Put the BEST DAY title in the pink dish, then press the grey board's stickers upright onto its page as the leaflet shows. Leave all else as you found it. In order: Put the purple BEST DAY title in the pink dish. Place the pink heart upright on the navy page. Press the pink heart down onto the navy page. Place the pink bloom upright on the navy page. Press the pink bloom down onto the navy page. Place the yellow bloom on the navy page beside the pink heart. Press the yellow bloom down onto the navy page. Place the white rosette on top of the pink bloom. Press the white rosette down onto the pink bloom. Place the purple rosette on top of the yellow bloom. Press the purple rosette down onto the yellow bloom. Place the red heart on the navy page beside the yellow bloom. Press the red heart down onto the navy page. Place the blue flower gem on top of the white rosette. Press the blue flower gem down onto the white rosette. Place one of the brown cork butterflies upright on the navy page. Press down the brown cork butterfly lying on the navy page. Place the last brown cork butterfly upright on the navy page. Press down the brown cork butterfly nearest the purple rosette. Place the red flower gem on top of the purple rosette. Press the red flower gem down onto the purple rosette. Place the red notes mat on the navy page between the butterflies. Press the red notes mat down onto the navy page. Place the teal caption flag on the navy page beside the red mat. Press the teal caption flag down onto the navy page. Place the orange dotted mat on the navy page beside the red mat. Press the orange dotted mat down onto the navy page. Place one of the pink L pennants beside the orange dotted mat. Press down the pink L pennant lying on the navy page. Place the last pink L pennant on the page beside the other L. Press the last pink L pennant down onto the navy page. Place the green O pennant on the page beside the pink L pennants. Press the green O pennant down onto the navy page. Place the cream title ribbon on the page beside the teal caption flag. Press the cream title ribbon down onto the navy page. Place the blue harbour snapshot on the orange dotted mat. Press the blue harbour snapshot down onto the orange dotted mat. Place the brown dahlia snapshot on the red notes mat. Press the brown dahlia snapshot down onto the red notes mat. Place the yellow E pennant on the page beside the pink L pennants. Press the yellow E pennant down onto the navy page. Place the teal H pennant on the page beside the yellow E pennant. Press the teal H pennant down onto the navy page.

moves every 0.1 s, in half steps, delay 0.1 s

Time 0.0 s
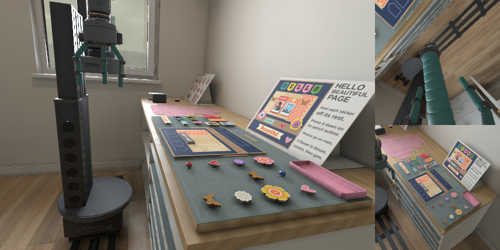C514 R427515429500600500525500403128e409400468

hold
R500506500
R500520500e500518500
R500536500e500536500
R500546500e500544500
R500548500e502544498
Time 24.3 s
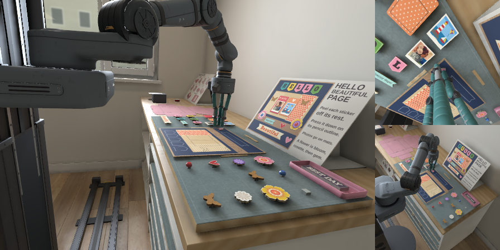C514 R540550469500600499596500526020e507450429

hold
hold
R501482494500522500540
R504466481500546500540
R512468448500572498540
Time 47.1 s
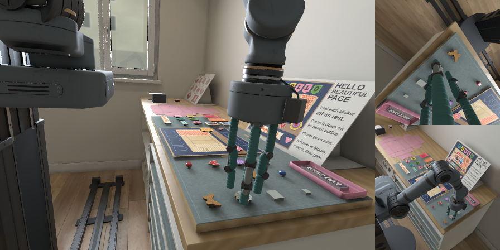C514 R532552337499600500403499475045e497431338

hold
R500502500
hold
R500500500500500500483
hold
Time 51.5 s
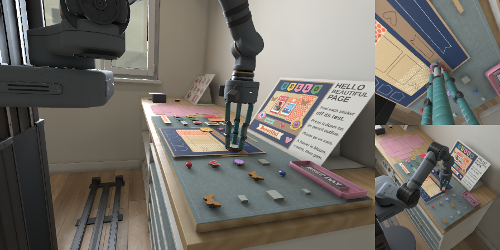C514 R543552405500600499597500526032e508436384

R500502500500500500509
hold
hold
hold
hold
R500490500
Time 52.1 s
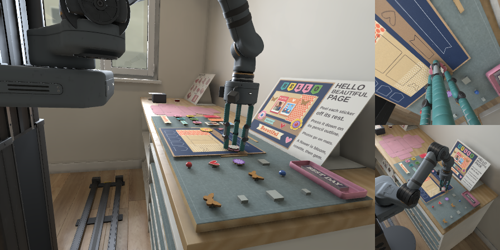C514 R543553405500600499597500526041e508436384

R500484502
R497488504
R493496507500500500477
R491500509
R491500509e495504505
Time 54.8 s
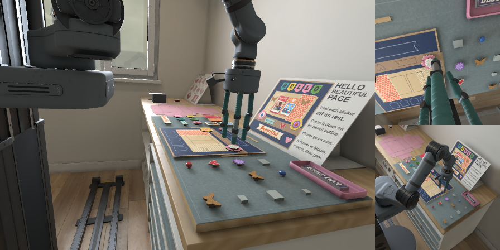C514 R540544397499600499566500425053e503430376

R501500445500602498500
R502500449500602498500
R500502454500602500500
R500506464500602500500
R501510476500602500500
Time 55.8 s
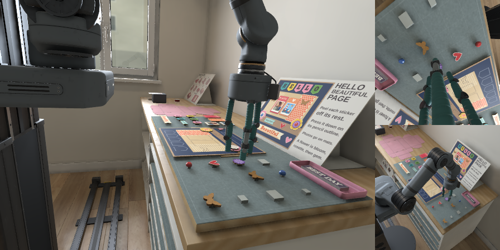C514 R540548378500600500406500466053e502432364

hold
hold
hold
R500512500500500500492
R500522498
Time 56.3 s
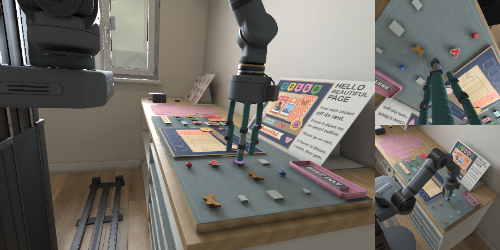C514 R540548378500600500403500474053e502433364

R500522498
R500516498
R500510500
R500504500
hold
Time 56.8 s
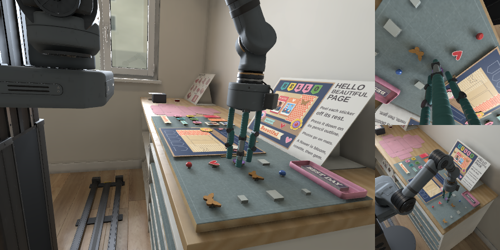C514 R540553378500600500403500474045e504435365

hold
R500500500500500500483
hold
hold
hold
hold
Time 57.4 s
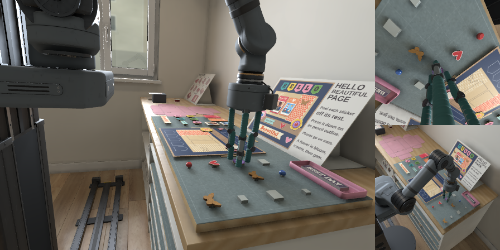C514 R540553378500600500403500474034e504435365

hold
hold
R500500500500500500495
hold
hold
hold
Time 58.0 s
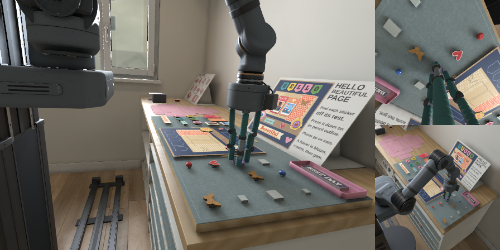C514 R540553378500600500403500474032e504435365

hold
R500488500
R500476502500496500500
R499464508500478500500
R497460521500456502500
R490470552500430502500
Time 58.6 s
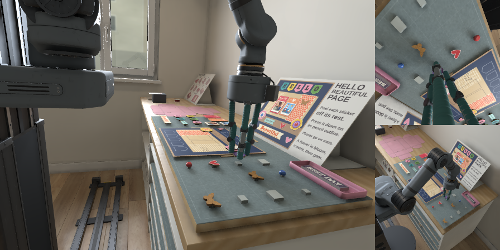C514 R540546380500600500409500458032e501430365

R484484581500408500500
R480494601500398500500
R479498609500398500500
R479500609500398502500
R481500609502398502500e498514565
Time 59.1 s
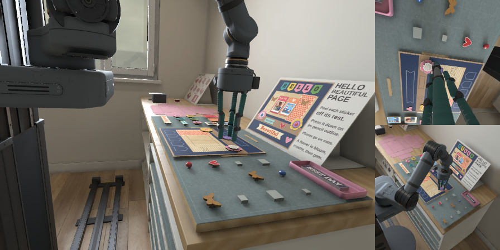C514 R535544406500600500480500402032e500430382

R479500609502398502500
R477502610502398500500
R480502611502398500500
R482500611502398500500
R481500609502396500500
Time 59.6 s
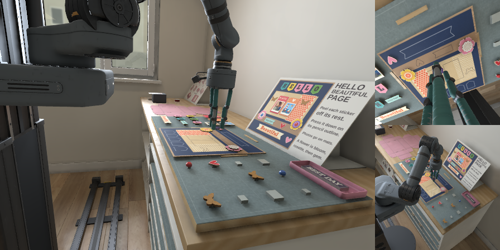C514 R530544437499600500570500429032e500434403

R481502603500396500500
R483506587500398500500
R488512566502402500500e496526545
R493516537502418500500
R498518512502442500500
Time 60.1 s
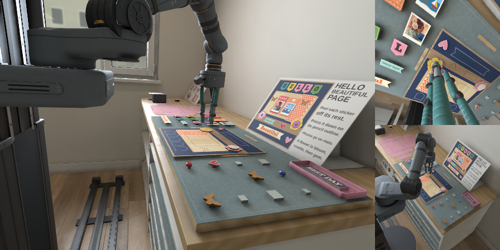C514 R526546458499600499599501512032e499440418

R500512504502470500500
hold
R500500500500498500500
hold
hold
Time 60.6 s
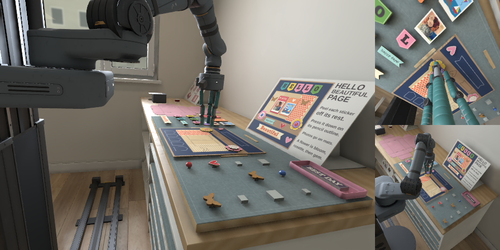C514 R526548458499600499597501526032e499441419

R500512500
R498522500
R498522500
R500516500
R500510500
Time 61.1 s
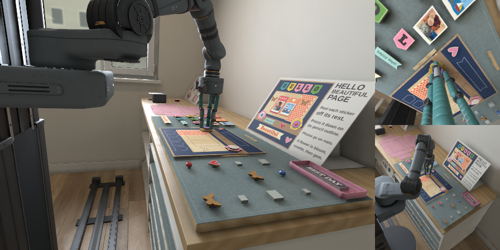C514 R526552458499600499597501526032e500443420

R500506500500500500510
R500502500498500500509
hold
hold
hold
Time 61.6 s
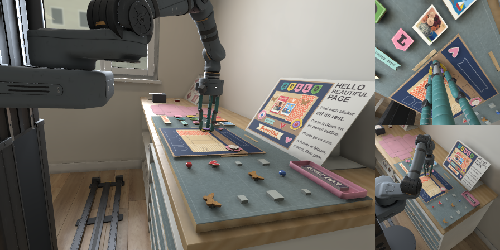C514 R526553458499600499597501526041e500444421

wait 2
R500492500
R500484500
R504488501
R510496503500500500477
R513500504
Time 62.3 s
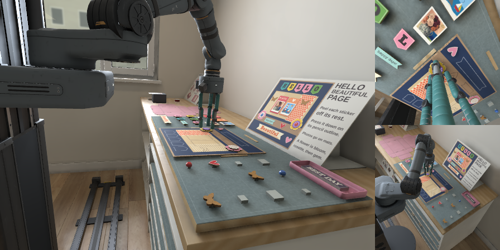C514 R526551458499600499597501526041e500442420

R513502504
R513500504
R512500502
R508506501
R502512500
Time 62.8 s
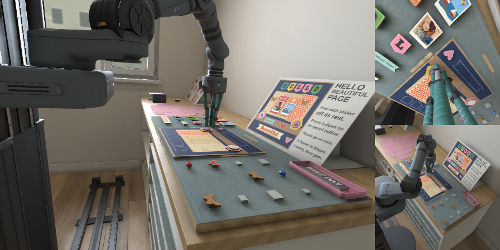C514 R530551459499600499597501526018e502444421

R500512500
R500510500
hold
hold
R500492500
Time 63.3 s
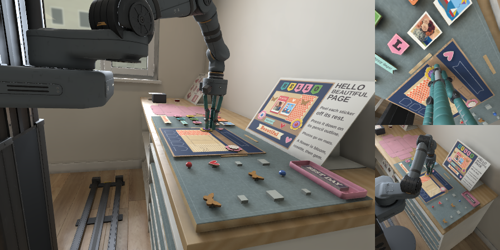C514 R530553459499600499597501526018e503445422

R500476500500502498500
R499462490502522498500
R497458474500546500522
R496470438500572500500
R492488406500592500500
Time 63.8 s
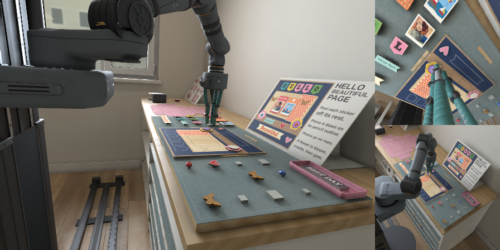C514 R529546457500600499600500509020e501440418

R490496386500602500500
R490498384500604500500e485476413
R490500384500604502500
R490500384500604502500
R492498384500604500500
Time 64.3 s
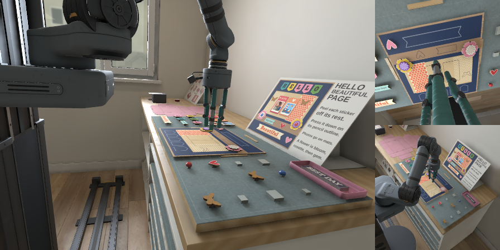C514 R526544424500600500558500419040e496430391

R492498384498604500500
R489500382498604502500
R490500384500604502500
R492500384500604500500
R490500390498602500500e481492430
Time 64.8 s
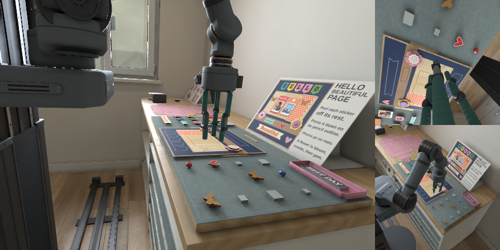C514 R523544392500600501463501407040e491424370

R493506408498602500500e485500443
R494514432498600500500e493506461
R497520462498582500500e504510481
R500522486498558500500e508514497
R500514498498530500500
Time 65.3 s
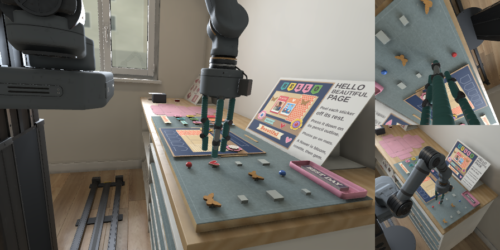C514 R522546374500600501407501464040e489425360

R500506500
R500500500
R500500500500500500500
hold
R500502500500500500492
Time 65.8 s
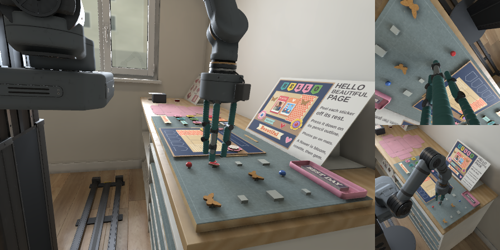C514 R522548373500600500403500477040e490427361

R502512498500498500500
R502520498500496500500
R502520498
R502516500
R500510500
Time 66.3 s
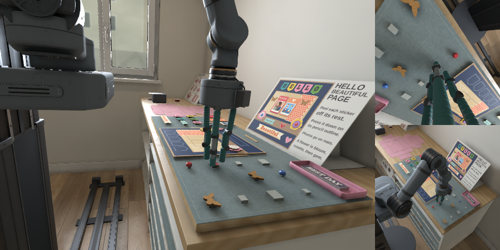C514 R522553373500600500403500475032e492429361

R500506500
hold
hold
R500500500500500500483
hold
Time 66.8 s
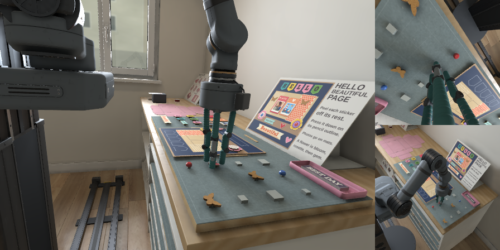C514 R522553373500600500403500475031e493430361

hold
hold
hold
hold
R500500500500500500495
hold
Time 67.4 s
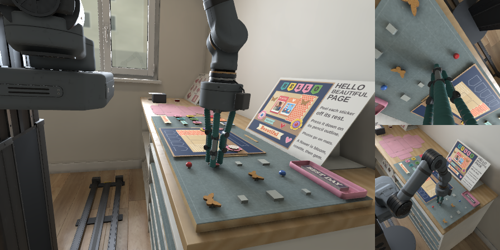C514 R522553373500600500403500475019e493430361

hold
hold
hold
R500488500
R500474500500496500500
R501464506500478500500
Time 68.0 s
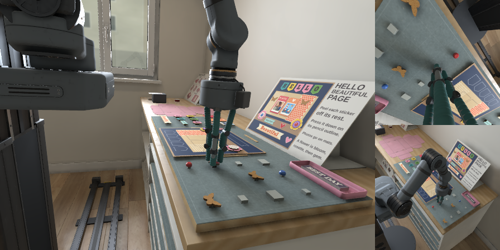C514 R522551373500600500403500474018e491428361

R502462518500456500500
R508470545500428502500
R515482573498408502500
R520494594498398500500
R519500602500398500500
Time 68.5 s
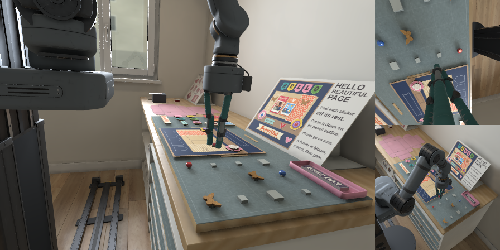C514 R525544388500600500443499418018e492425370

R519500604502398500500
R521500604502398500500
R519500604502396500500e518524564
R519500606502396500500
R519500604502398500500
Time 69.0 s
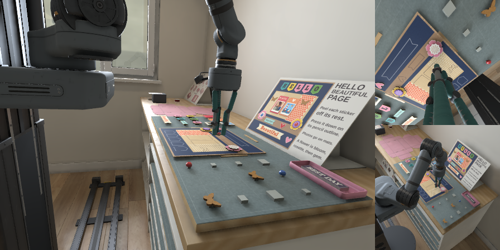C514 R531544417499600500537500407018e499430389

R521502604502398500500
R519502602502396500500
R518502595502396500500
R513510571502398500500
R510520545500400498500
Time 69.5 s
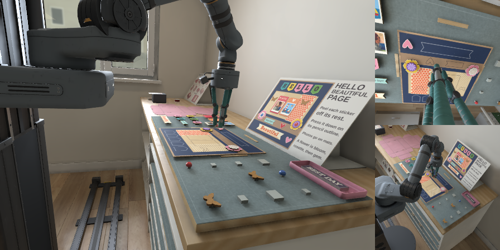C514 R536545442498600499598502479018e504437407

R505524524502418498500
R501520508502442500500
R500510502502470500500
R500504500500490500500
hold
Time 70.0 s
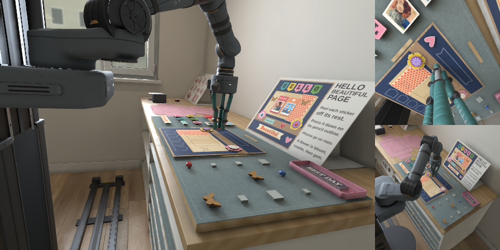C514 R536549445499600500597501525018e505440411

hold
R500512500500504500500e500510498
R498522500500506498500e498518500
R498522500
R500516500
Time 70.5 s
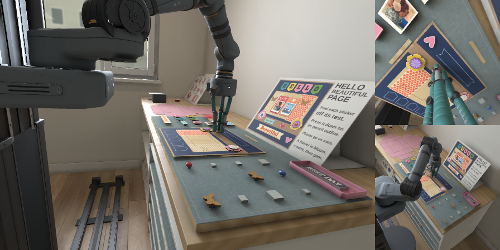C514 R536553445500600499597500523018e505443411

R500510500
R500506500500500500510
R500502500500500500509
hold
hold
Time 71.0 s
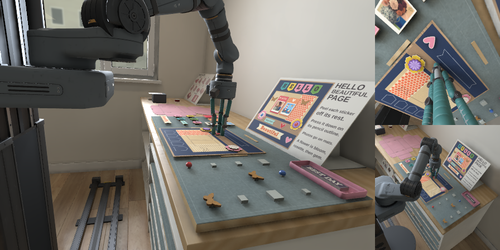C514 R536554445500600499597500523028e506444412

hold
hold
R500490500
R498482500
R495486507
R492496513500500500492
